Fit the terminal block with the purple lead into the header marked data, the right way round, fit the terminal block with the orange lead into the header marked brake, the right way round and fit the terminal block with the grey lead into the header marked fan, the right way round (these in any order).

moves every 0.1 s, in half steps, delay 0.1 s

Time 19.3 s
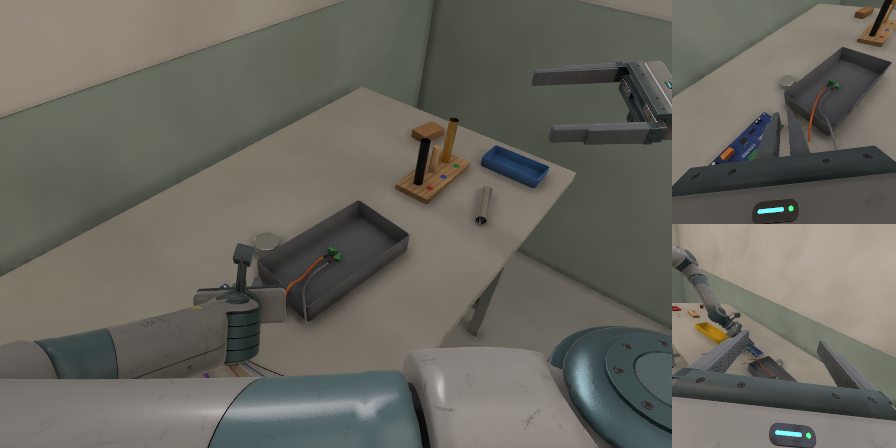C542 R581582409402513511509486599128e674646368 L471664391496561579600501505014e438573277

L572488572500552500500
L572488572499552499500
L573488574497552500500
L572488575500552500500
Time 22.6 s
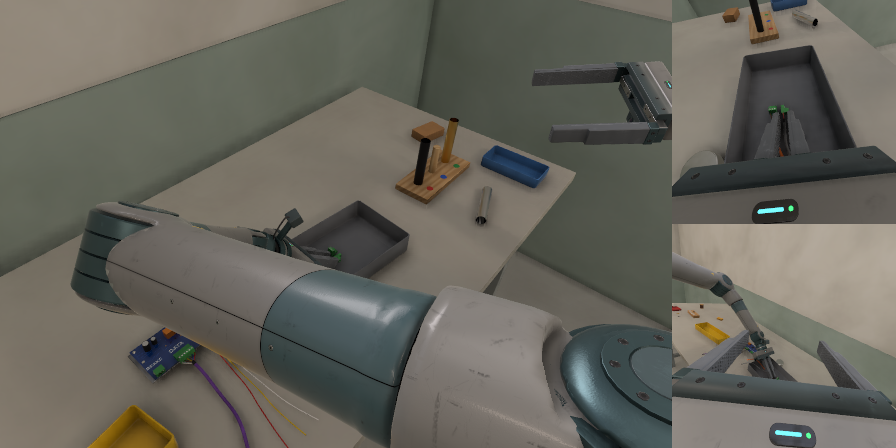C542 R581583409402513511509486599128e674646367 L506688428557563553569500427014e456587331

hold
hold
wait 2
R497506500494498500460 L504480499504502502500
R490518504487496498460 L506458498508502503500
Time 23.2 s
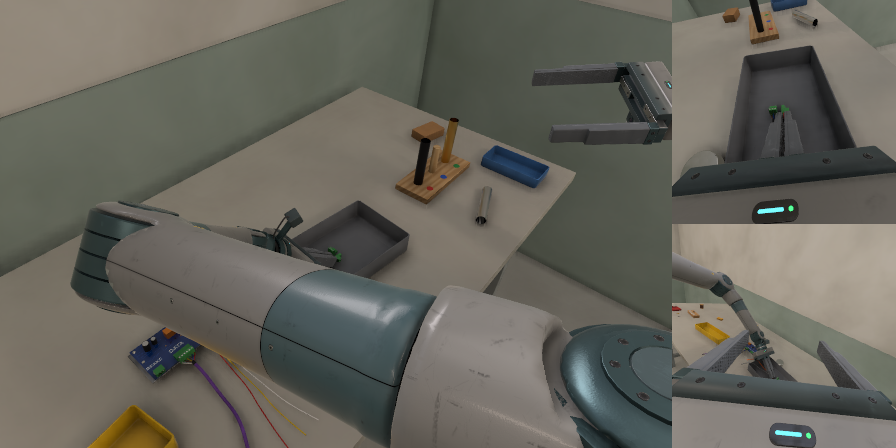C542 R581583409402513511509487599128e674646367 L506688428557563553569500427003e456587331

R477536507476492494460 L509422498512504505500e480452483
R467552511468488491460 L512390495517504507500e470434473
R461562513461486489460 L513366494521506506500e468422467
R458568516455484489475 L516358491522508507500e468420461
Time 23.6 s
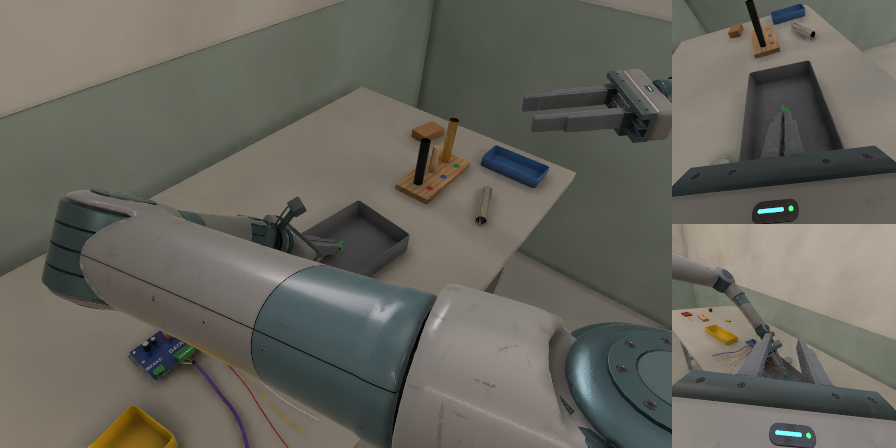C542 R577589411402517505504499600036e672646368 L507676428556561556567507426003e453581328

R456570517454484487500 L522354489524508506500
R455572516454484487500 L528356486525510507500
R455570516454484487500 L541362480529510509500
R455570516454484487500 L557370474532510509500
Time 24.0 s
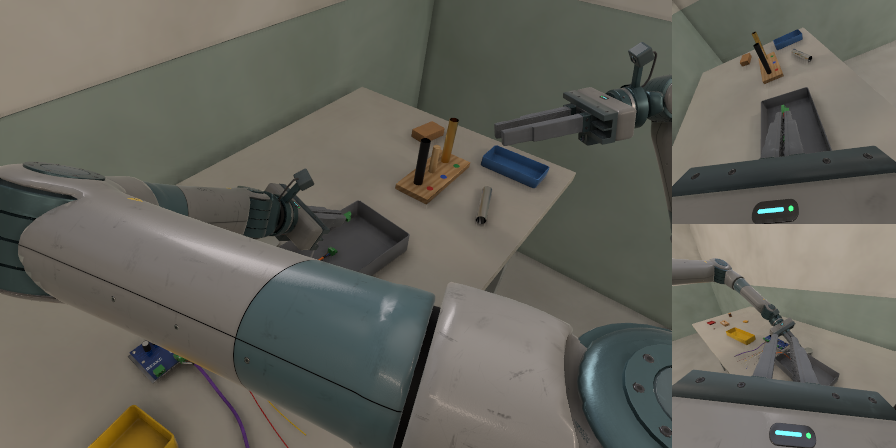C542 R570600414403523490496524597023e668645370 L510654427556555562564519425003e448568321

R455570516454484487500 L580392464536512511500
R455570516456484486500e452482518 L601416454539512511500
R456572517456486486500 L614444447539512511500
R455570516454486487500 L617464448538510509500
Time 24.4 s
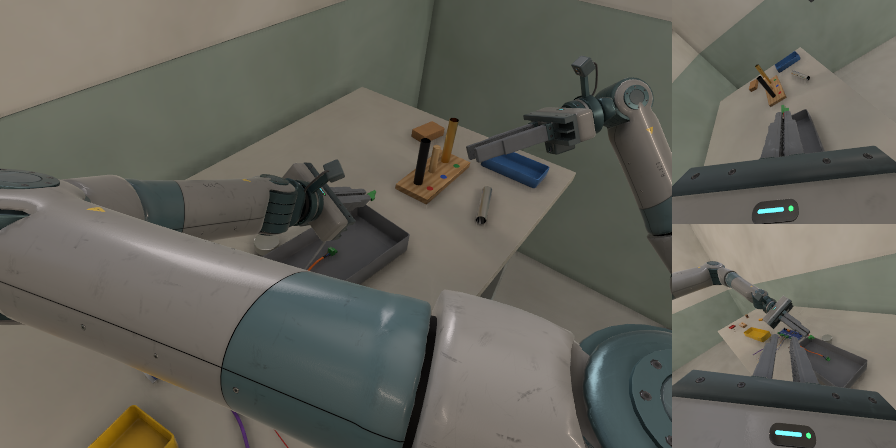C542 R562611416407526475490548587023e662643373 L522638421556547568557537427003e444565313

R455570516455486489500 L596478455531508508500
R455570516455484489500 L571486466522506504500
R456570517457484487500 L544490480515504502500
R458564516460486488500 L525494489
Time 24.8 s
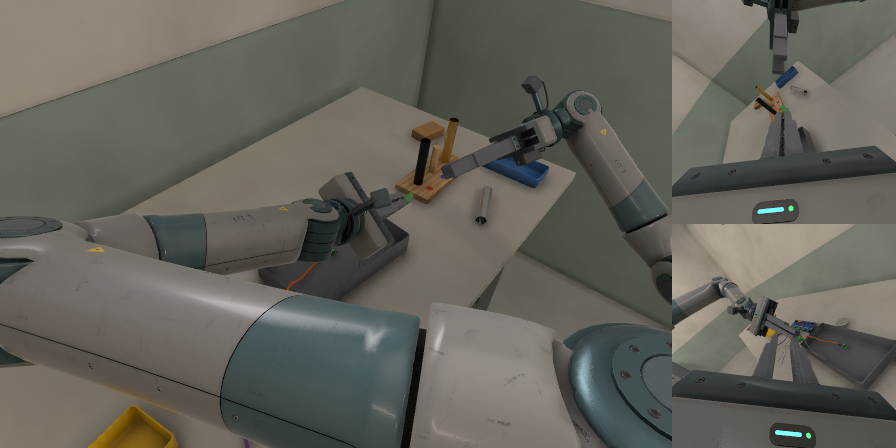C542 R555623419411523461487569571023e654639376 L537635415557538573552551432003e444574310

R467552511467490489500
R477536507476492491500
R490520504488496495500
hold
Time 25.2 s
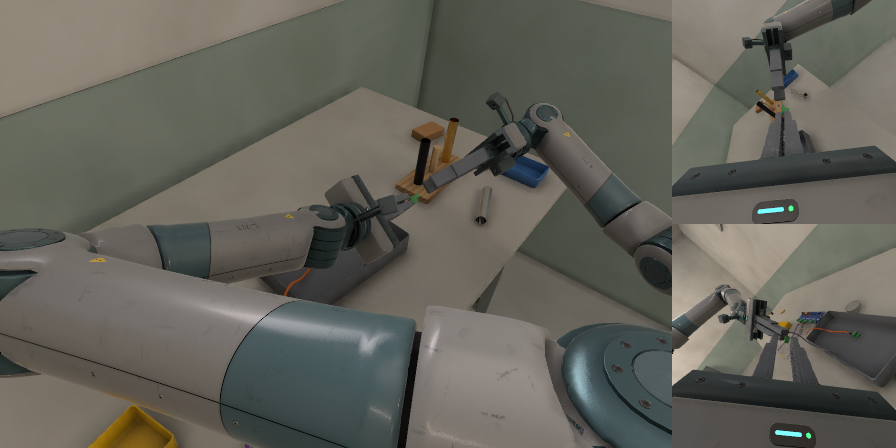C542 R549631421415520451487582556023e646634380 L538635414558536573552553433003e444577310

R499502499
hold
hold
hold
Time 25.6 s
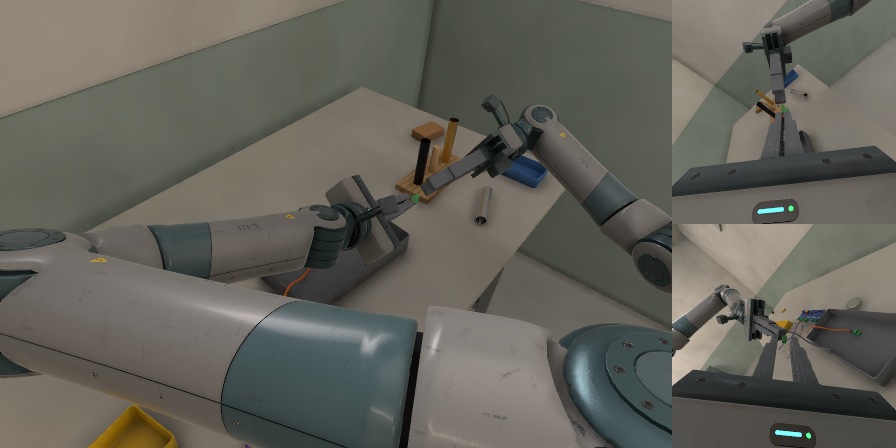C542 R548632421416520450487582555023e645632381 L539634414558536573552553433003e444577310

hold
hold
hold
R506496498
R507496496
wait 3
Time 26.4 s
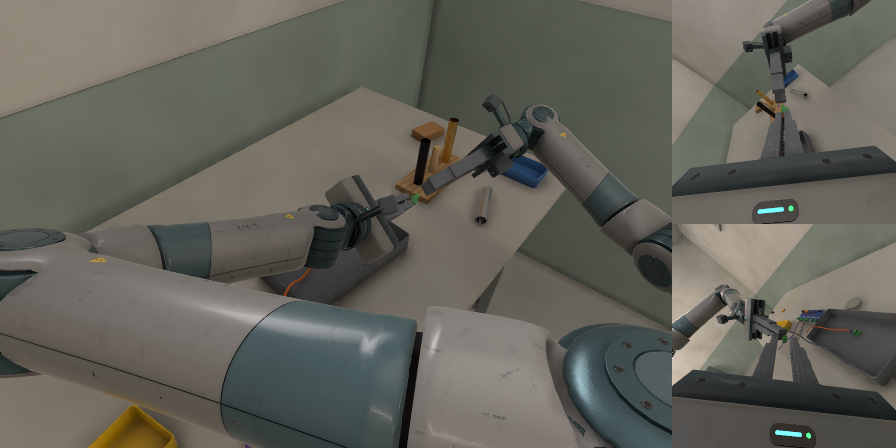C542 R549632421416520450487582555023e646633380 L539634414558536573552553433003e444577310

hold
R490500495
R478504490499500501500
R468506485
R468506483
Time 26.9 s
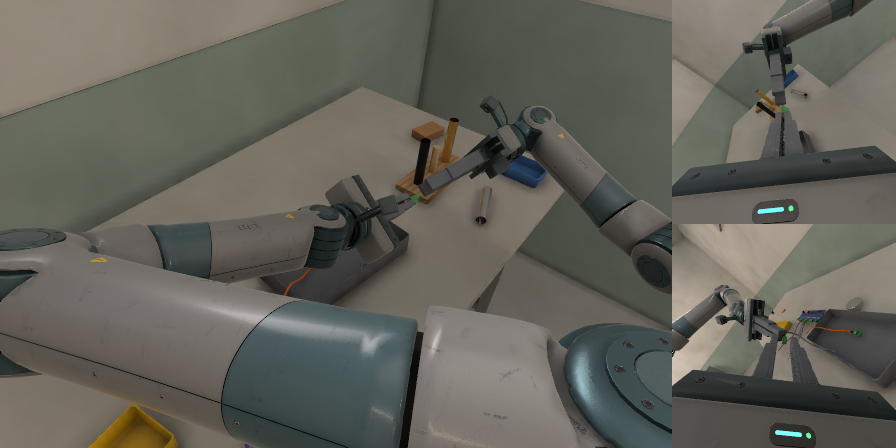C542 R547632421416520450487582555023e645633380 L539634414558536573552553433003e444577310

R475504484
R482502489
hold
hold
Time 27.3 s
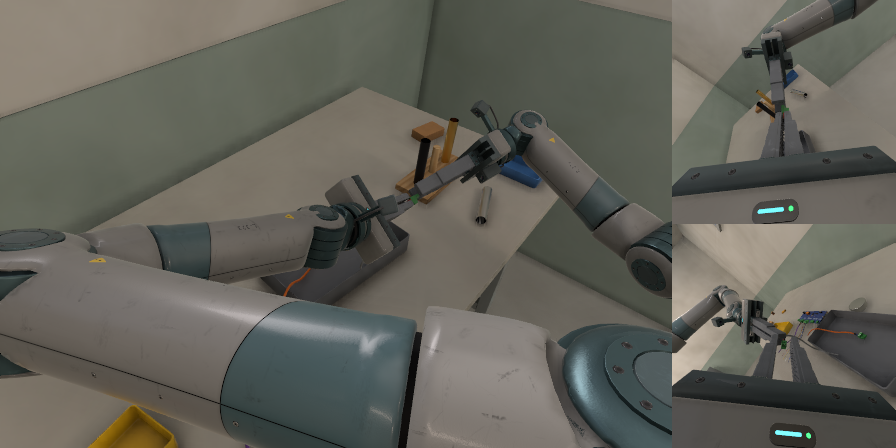C542 R542633419415519450487583555023e642633379 L538634414558536573552553433003e444577310

hold
R503498497500500500477
hold
hold
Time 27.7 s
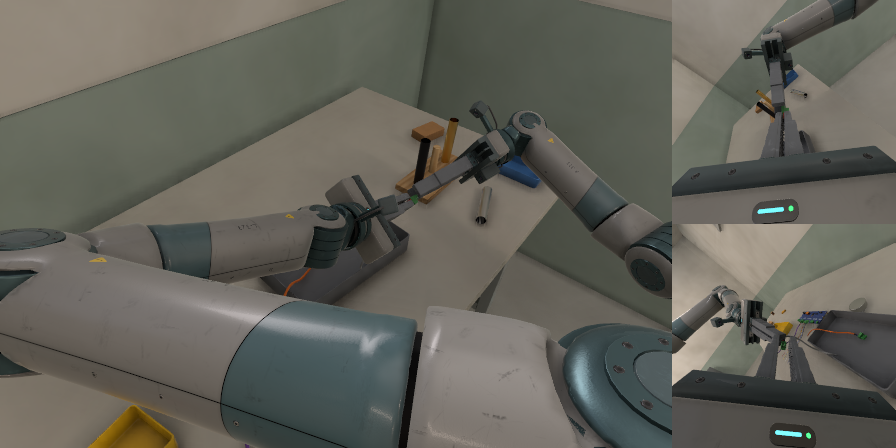C542 R542634419415519450487583555009e642633379 L539634414558536573552553433003e444577310

hold
hold
hold
L503498497500500500521
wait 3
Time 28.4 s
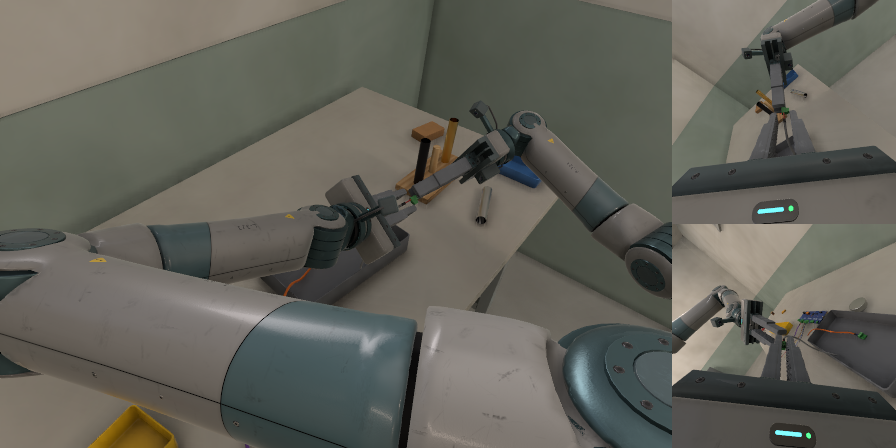C542 R542634419415519450487583555009e642633379 L539635414558536573552553433024e444577310

R503498497481504488500e490496501 L501496499
R503498497445512468500 L502492496
R500498497412520449500 L502490496
R501496499392524438500 L502488496
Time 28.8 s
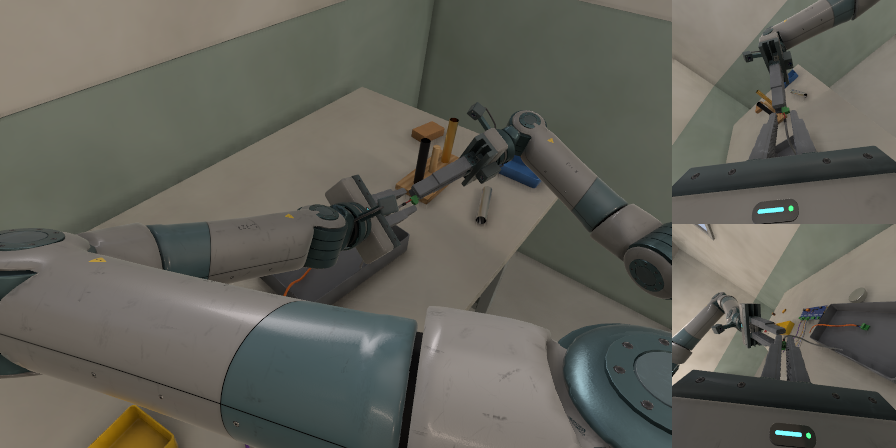C542 R542634418416520450497591542009e641633379 L538634414558536573552553433024e444577310

R501496499382526433500 L501488499
R504498499380528430500e498496504 L500488500
R503498497378528429500 L499490501
R503498497378528429500 L499492501
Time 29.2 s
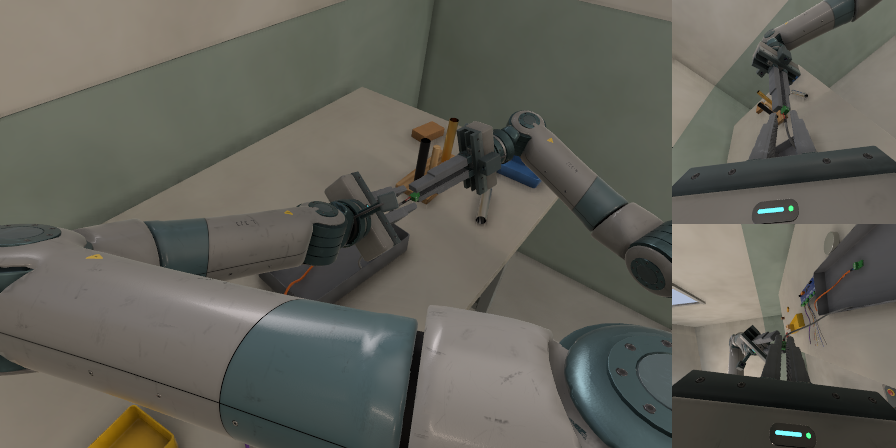C542 R542634419416519450534592479009e642633379 L538633414558536573552553433024e444575309

R502496496399522443500 L503492503
R503496497434516462500 L508492506
L518490508499500501500
L522490510
